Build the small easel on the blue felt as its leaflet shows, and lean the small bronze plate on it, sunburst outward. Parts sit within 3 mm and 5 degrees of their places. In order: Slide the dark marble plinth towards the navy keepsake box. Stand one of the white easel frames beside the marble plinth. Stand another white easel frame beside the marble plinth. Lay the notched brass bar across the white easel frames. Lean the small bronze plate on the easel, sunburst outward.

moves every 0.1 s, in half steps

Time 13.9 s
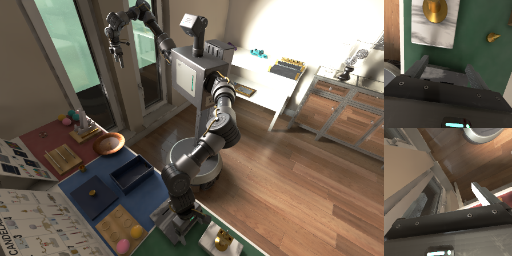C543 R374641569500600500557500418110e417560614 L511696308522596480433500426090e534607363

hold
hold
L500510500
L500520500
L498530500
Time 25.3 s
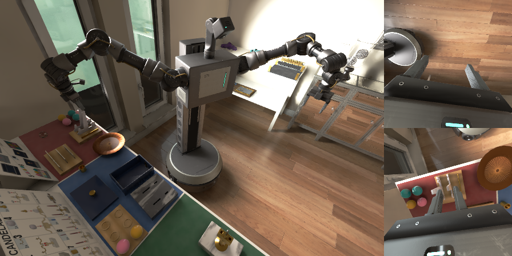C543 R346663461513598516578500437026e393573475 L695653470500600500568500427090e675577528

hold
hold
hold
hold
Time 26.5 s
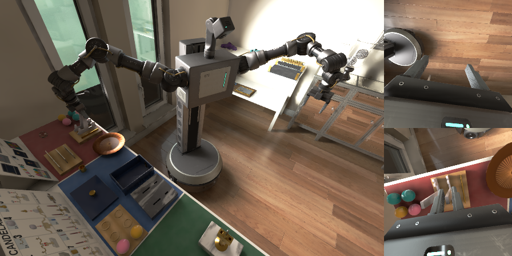C543 R346681462513598516579500439018e389584476 L695653470500600500568500427090e675577528

R500514500500500500500
hold
R500500500
R500500500500500500482
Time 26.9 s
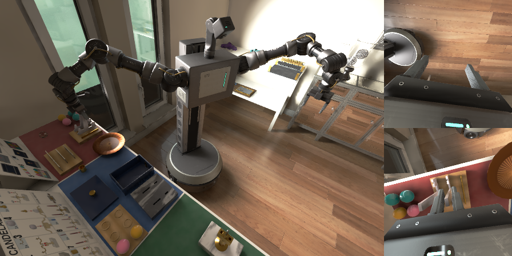C543 R346682461513598516579500439011e388585476 L695653470500600500568500427090e675577528

hold
hold
hold
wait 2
R500480500
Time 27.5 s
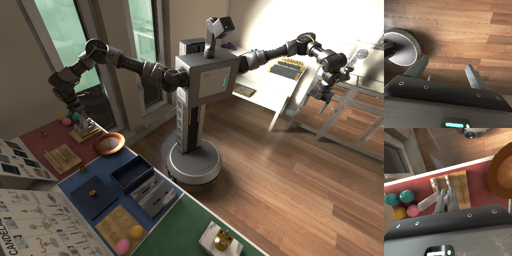C543 R346682461513598516579500439005e388585476 L695653470500600500568500427090e675577528

R502460498
R510438481500498500500
R525430459500494500500
R543438422498484496500
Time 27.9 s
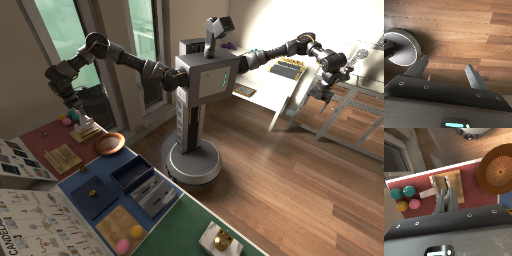C543 R349670456512598517581500441005e391578475 L695653470500600500568500427090e675577528

R559454394495472495500
R567474379493456491500
R566484383491444491500
R563490391489438489500
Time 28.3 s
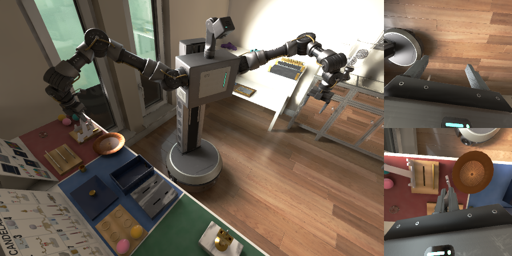C543 R362665433512598516595493470005e395571466 L695653470500600500568500427090e675577528

R560492402487436492500
R559492406487436492500
R561492410489436493500
R563492409489436493500
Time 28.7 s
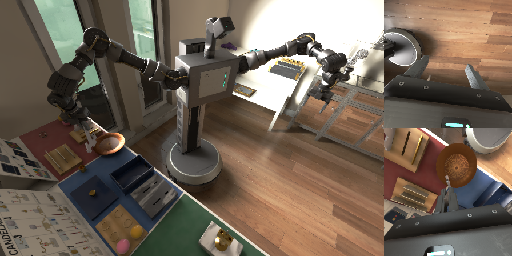C543 R373663417511598514599488509005e398569457 L695653470500600500568500427090e675577528

R563490411489434495500
R563490411490434497500
R568490413490434497500
R568490415490436497500
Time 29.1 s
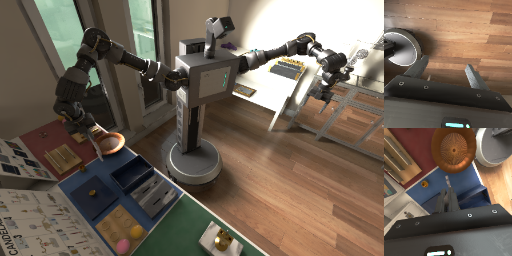C543 R388661397507599511581488558005e402566446 L695653470500600500568500427090e675577528

R568490417488436500500e530484452
R568490417488436501500
R568490417488436501500
R570488419488436503500
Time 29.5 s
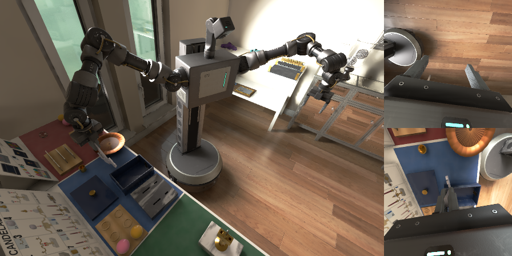C543 R402659380503600506548494588005e408563436 L695653470500600500568500427090e675577528

R573490420488436503500
R573490422487436506500
R575492426487436506500
R580492427487436508500
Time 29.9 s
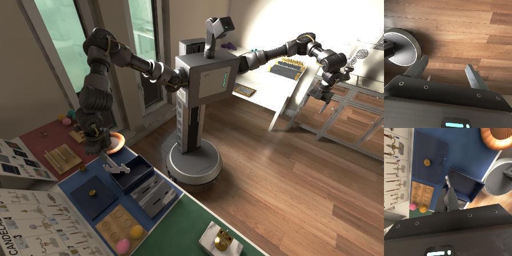C543 R417658365498600497504503600005e417561427 L695653470500600500568500427090e675577528

R582494431489438507500
R587494435489436507500
R591496438489436509500e559482458
R598500445489436511500e555488459
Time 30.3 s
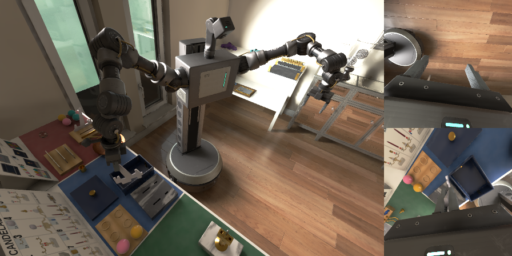C543 R435657352494599488461508592005e427558418 L695653470500600500568500427090e675577528

R609502450489438511500e549500460
R622508456491444511500e543514456
R628516462493452509500e546524448
R613530472495468507500e539534445
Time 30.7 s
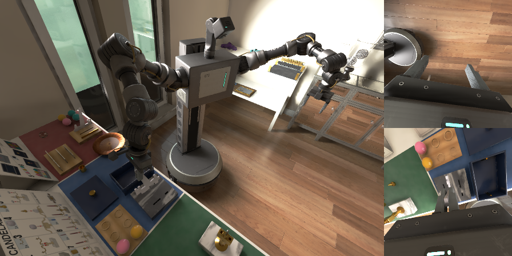C543 R459659344492598480429509570005e438560408 L695653470500600500568500427090e675577528

R590540479496482502500e532538450
R553540487e522532463
R522532495
R502520500
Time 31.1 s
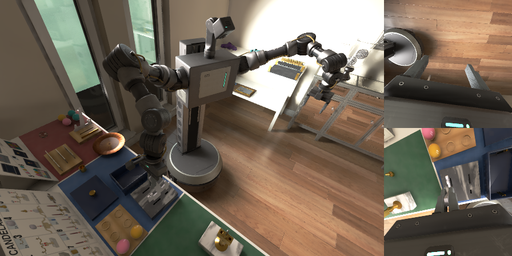C543 R469666342492597479426509567005e443566401 L695654470500600500568500427090e675576528

hold
hold
R500500500
hold
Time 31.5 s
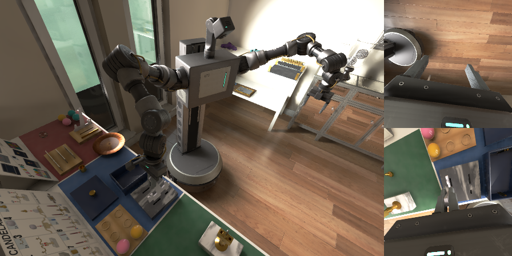C543 R469667342493597479426509567005e443567400 L695653470500600500568500427090e675577528

hold
hold
R500512498
R500526496
R500534496500500502500
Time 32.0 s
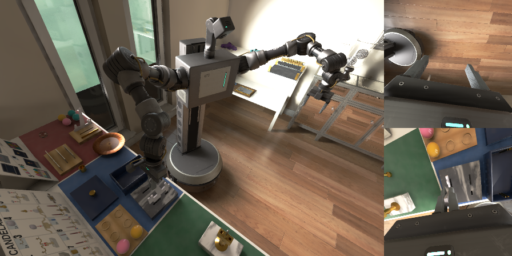C543 R469671341493597479426509567005e443568399 L695653470500600500568500427090e675577528

R500534498
R500526500
R500518502
R499512504
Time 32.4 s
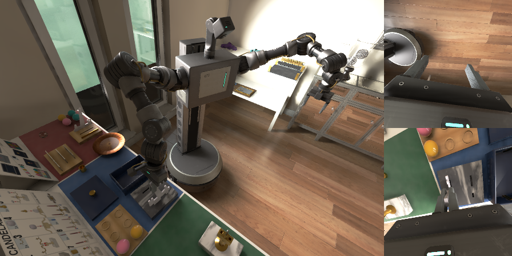C543 R468676341492597479426508567005e444571397 L695653470500600500568500427090e675577528

R495510505
R493506505
R491504507
R495508505502500502500
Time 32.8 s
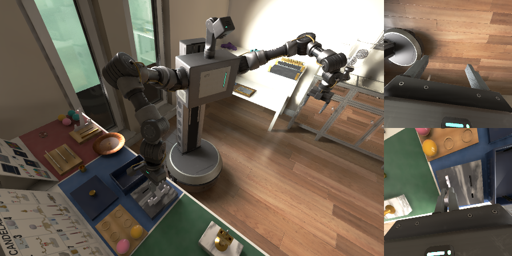C543 R468677342493597478426510567005e442572397 L695653470500600500568500427090e675577528

R498510500505500505500
R505512493509500509500
R511516491512500513500e551514471
R511518491509500511500e539520473
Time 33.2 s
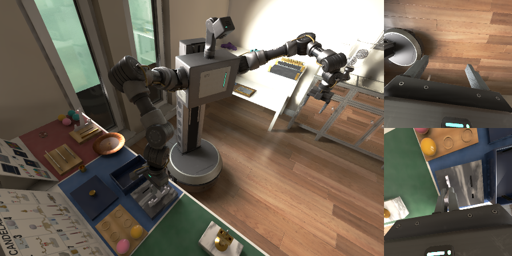C543 R469679340487598484426501567005e448573394 L695653470500600500568500427090e675577528

R505516495505500505500e514520484
R502506500e499512494
R500500502
hold
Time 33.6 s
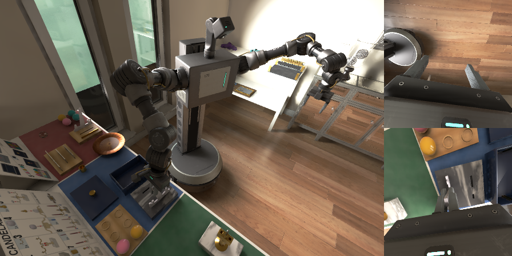C543 R469680340486598484426500567005e450576392 L695653470500600500568500427090e675577528

R502500500
hold
L500500502
hold
R500500502500500500515
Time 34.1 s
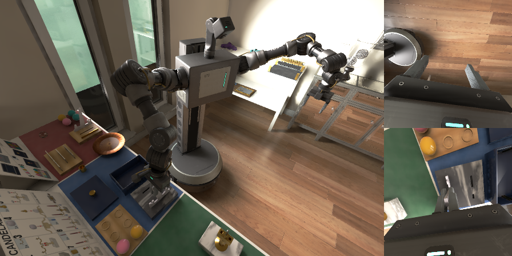C543 R470680340486598485426500567005e450575392 L695653471500600500568500427090e675577528

hold
L500500498
R498500500
hold
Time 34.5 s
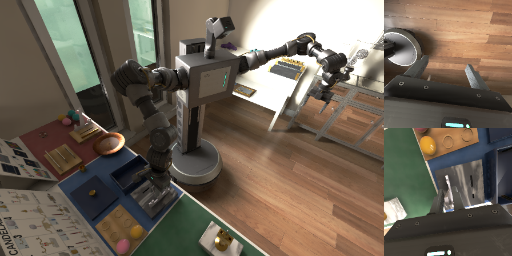C543 R470680340485598485426499567020e450575392 L695653470500600500568500427090e675577528

hold
hold
R500480500
R500460500
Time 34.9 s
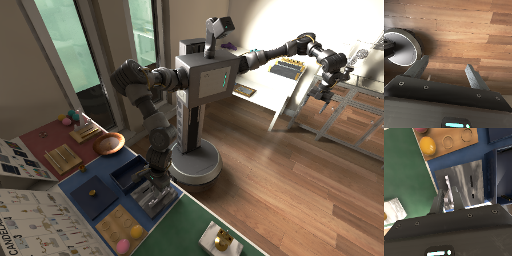C543 R470679340486598485426499567020e450575392 L695653470500600500568500427090e675577527

R500442500
R498432502e487472522
R488428503e473478524
R471434510500504498506
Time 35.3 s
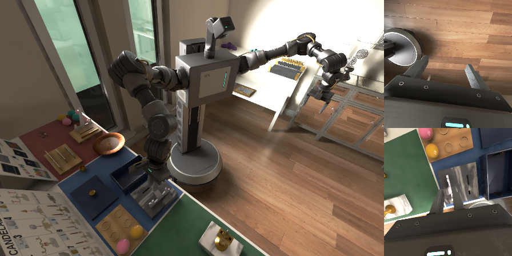C543 R469668340486598484426500567020e447569396 L695653470500600500568500427090e675577527

R430456521500510498500
R394478536500518496500
R371496545499532492500
R363504549499546490500
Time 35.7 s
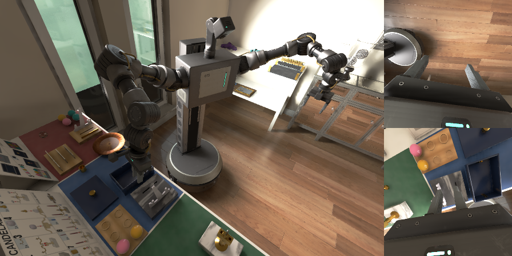C543 R451660346487598485435503576026e430569406 L695654470500600500568500427090e675576527

R366510555500560488500e397536563
R372508558500570488500e412528568 L502500502
R375506566500576488500e427512576
R378502572500578488500e439506576
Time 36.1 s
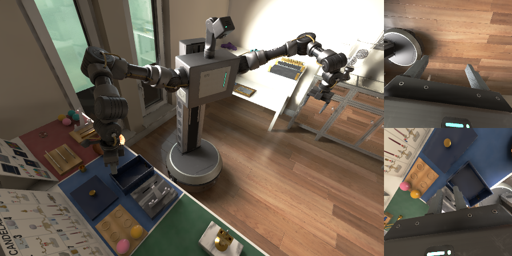C543 R425662357491599490475507596026e411575420 L695653470500600500568500427090e675576528

R377500578503580490500e451496577 L500500500
R377498578503580490500e461492573
R377496582505580491500
R381494583505580491500 L500500500
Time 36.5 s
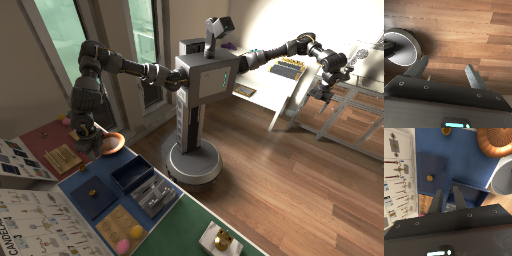C543 R400662373496600496529505595026e401575435 L695653470500600500568500427090e675577528

R384492585507580493500
R386494587507580495500e486492548
R389494593509580495500e493486539
R393490596510578497500e492492535
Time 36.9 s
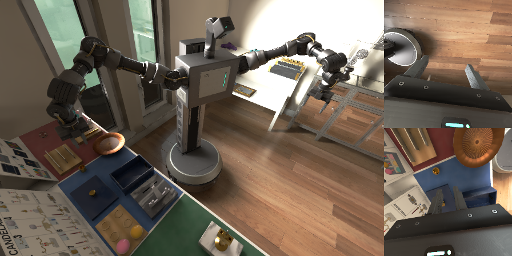C543 R377661390501600502575498566026e397574446 L695653470500600500568500427090e675576528

R398488602510578497500e494496529
R404490605512578499500e497496523
R409488612512580500500e496498519
R420488615512578500500e496498517
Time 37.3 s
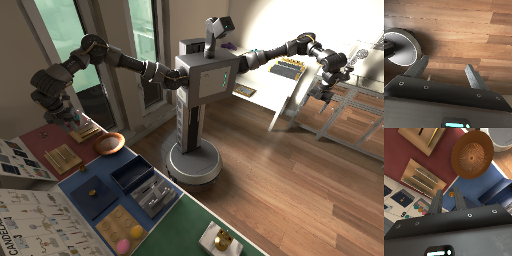C543 R358659411506600508599493516026e396573451 L695653470500600500568500427090e675576528

R429486624514578502500e495502521
R438482629514576502500e495500521
R451482635514570502500e494498533
R463484638514560502500
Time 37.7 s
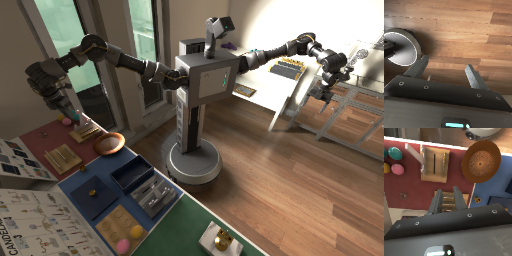C543 R344656436510599513593495463026e395574456 L695653470500600500568500427090e675576528

R469490639512548502500
R471498637508536503500
R476518612506520503500
R482536583504510501500
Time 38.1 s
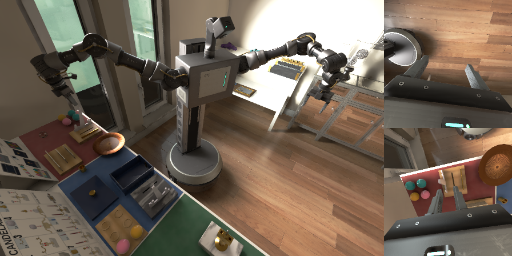C543 R339655460513598515580499440026e392575467 L695653470500600500568500427090e675576528

R491542543
R496534517
R500520502
R500510498
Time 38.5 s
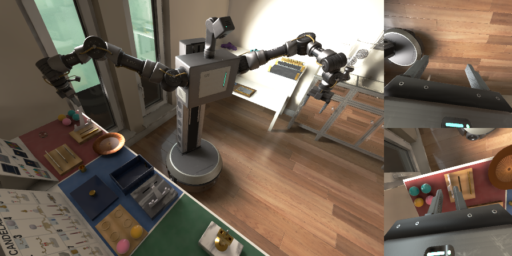C543 R337663468513598516579500438026e390579471 L695653470500600500568500427090e675576528

hold
hold
R500500500
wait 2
R502522500
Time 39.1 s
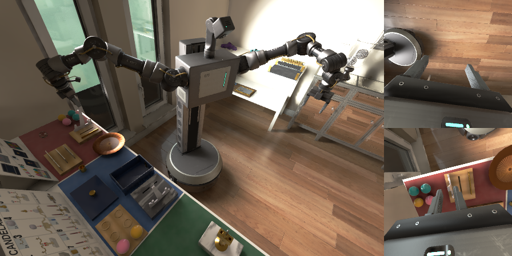C543 R337663468513598517579500439026e390580471 L695653470500600500568500427090e675576528

R500546500
R500572500
R498582500500500500492
R500572500
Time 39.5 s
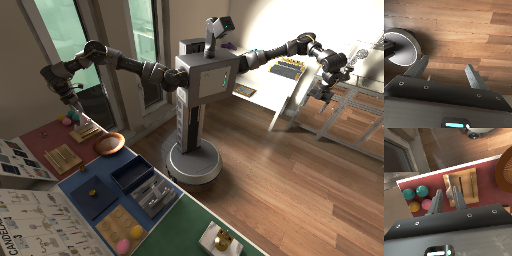C543 R337676468513598516579500439026e387587474 L695653470500600500568500427090e675576528

R500550500
R500524500
hold
hold
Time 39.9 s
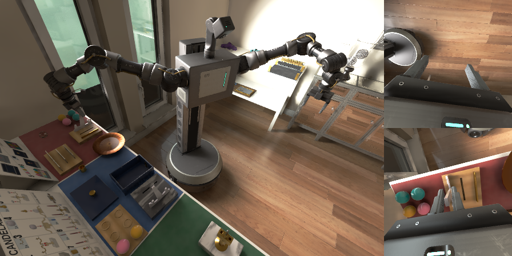C543 R337682468513598516579500439018e386591474 L695653470500600500568500427090e675576528

R500500500500500500482
R500500500
hold
hold
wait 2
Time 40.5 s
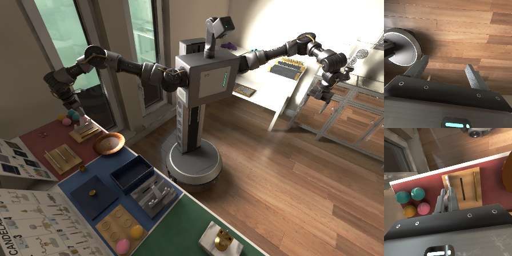C543 R337682468513598516579500439005e386591474 L695653470500600500568500427090e675576528

R500480500
R501460496
R508438481500496500500
R517430458498492500500
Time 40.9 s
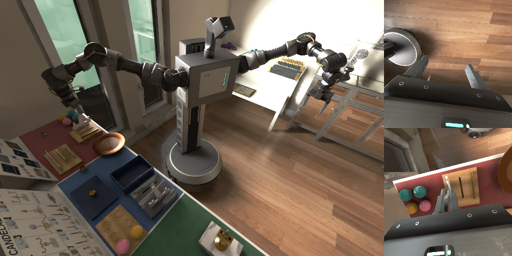C543 R337676467513598517579500439005e387587473 L695653470500600500568500427090e675576528

R528430420494480497500
R539442390491466495500
R543460378489452495500
R543474380487444496500
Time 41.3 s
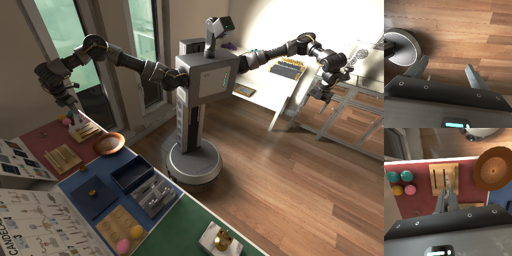C543 R345664448511598515591496458005e392577466 L695653470500600500568500427090e675576528

R543480390485440494500
R544484398485436496500
R548486403486436498500e519472475
R551488405486436498500e519474475
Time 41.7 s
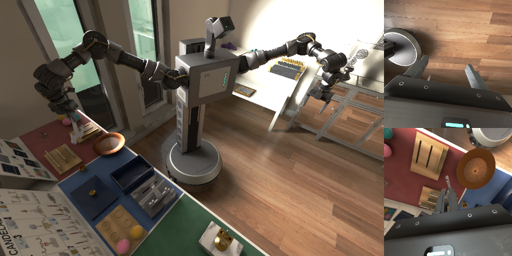C543 R354660427508599510600491501005e395571460 L695653470500600500568500427090e675576528

R555490408486436498500e517478476
R557492410486436500500
R560492414488436500500
R562492414488438501500
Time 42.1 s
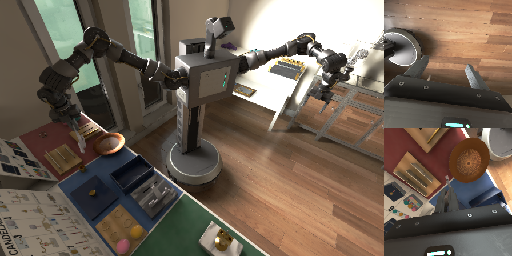C543 R364659411506600505592493540005e399567455 L695653470500600500568500427090e675576528

R566496415488438501500
R568498417488436503500
R571498421490436503500
R573498420491436505500
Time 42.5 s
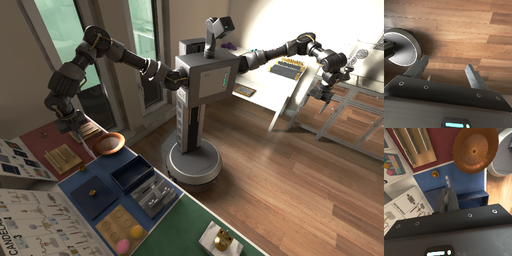C543 R379658392503600499561499579005e403564448 L695653470500600500568500427090e675576528

R573498424491438507500
R577498426489436507500
R580498431491436507500
R585498435491436507500
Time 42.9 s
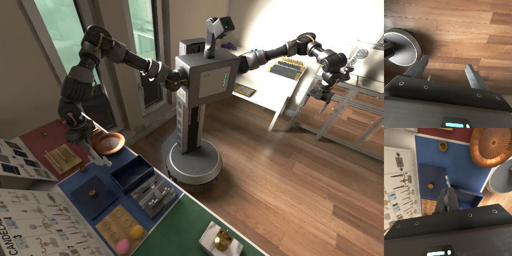C543 R395657377499600493521507598005e407562440 L695653470500600500568500427090e675576528

R587498439491436509500e535482459
R590496442491438511500
R594496448494436513500
R599496455494436513500
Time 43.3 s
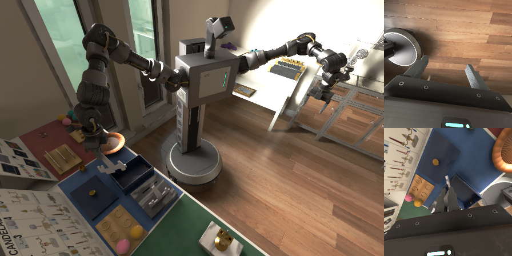C543 R410657367496599488482511598005e415558432 L695653470500600500568500427090e675576528

R604496461494436513500
R613498466494440513500
R623504468496446513500e548492452
R631512469497454510500e549504443
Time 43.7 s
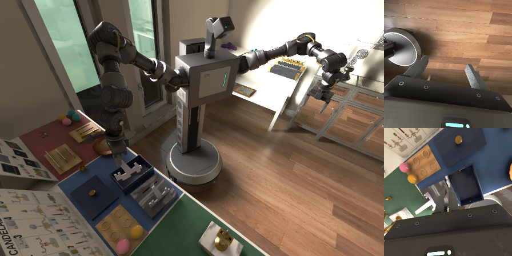C543 R435657359493598481438511578005e425555424 L695653470500600500568500427090e675576528

R614526474499468506500e535522441
R586540481499482504500e525532444
R547542490e513530458
R520536496
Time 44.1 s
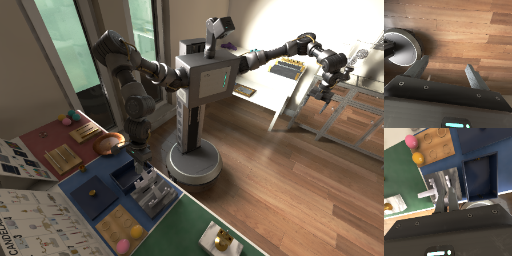C543 R454664355492597479426508567005e432560413 L695653470500600500568500427090e675577528

R504520500500500498500
R500508502
hold
R498500500
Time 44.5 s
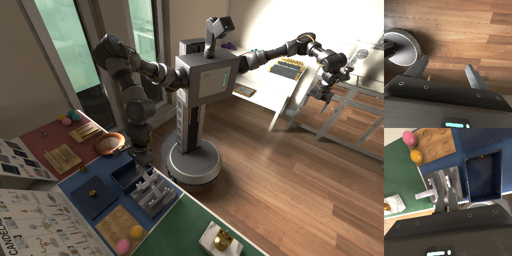C543 R454667355493597479426509567005e431562411 L695653470500600500568500427090e675576527

hold
hold
hold
R500514500
R498530498
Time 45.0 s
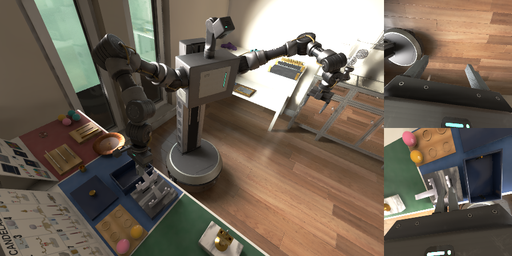C543 R454667355493597479426509567005e431562411 L695653470500600500568500427090e675576528

R498538498
R498536498
R500528502
R500518502
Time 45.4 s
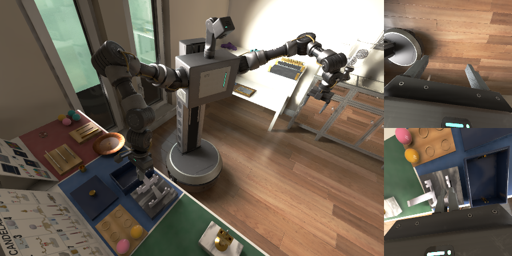C543 R453675354493598479426509567005e431566407 L695653470500600500568500427090e675576528

R499512504
R495508505
R493506507
R491504507
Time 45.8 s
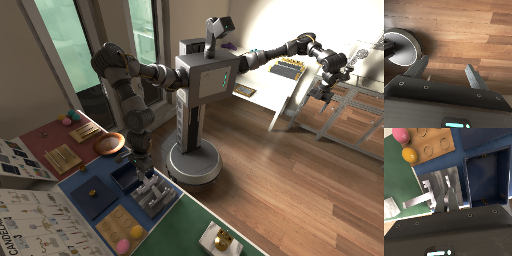C543 R453676355493597479426509567005e430567407 L695653470500600500568500427090e675576528

R495506505500500502500
R500508500505500505500
R507510493509500511500
R513514488512500515500
